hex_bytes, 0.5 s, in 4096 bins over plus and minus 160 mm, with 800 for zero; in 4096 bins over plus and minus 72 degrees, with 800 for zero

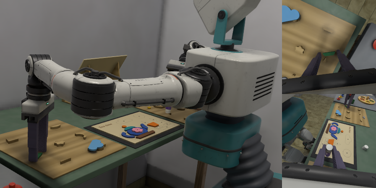R 153 351 1380, -36 69 -63, -87 0 49, 23. L -262 447 941, 0 100 0, -10 0 -100, 59. Camera 469, 2 25 97, 100 -9 0

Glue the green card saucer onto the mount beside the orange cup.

800800800800800800FFF7FB7FF824800800800AC0
